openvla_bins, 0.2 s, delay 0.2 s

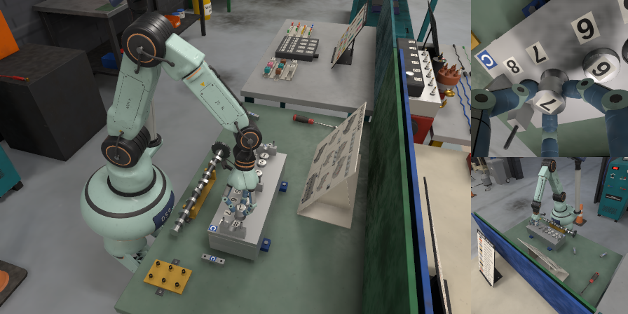R 15 160 1013, -7 89 46, 98 -3 21, 30, tips 0 -23 146, 21 12 146, -20 12 146. Base. Camera 945, -2 -75 -66

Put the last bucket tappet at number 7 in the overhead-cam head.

128 132 132 132 129 127 27 128 128 128 128 128 128 128 128 128 128 128 128
